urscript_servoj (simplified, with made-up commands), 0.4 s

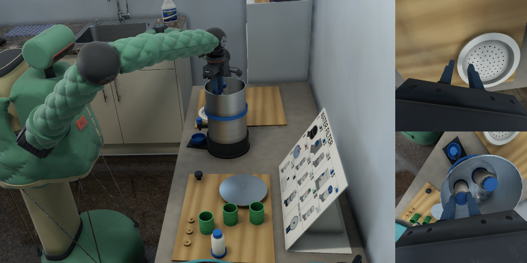R joints 137 24 -123 99 -49 76 90, 729 -31 278, 0 1 -100, 53 85 1, 26. L joints 101 58 -97 110 -85 90 -153, 728 315 70, 0 0 -100, -42 -91 0, 32. Torso joints 473. Base. Camera 832 -1430 984, -12 84 -53, 99 9 -8
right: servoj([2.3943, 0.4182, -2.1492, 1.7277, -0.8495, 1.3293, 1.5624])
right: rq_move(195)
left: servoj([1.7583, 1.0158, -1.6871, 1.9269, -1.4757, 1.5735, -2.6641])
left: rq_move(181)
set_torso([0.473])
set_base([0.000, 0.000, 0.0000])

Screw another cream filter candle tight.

right: servoj([2.5122, 0.3177, -2.3480, 1.7326, -0.6921, 1.2016, 2.3942])
right: rq_move(216)
left: servoj([1.7581, 1.0133, -1.6872, 1.9227, -1.4746, 1.5744, -2.6658])
set_torso([0.472])
set_base([0.000, 0.000, 0.0001])
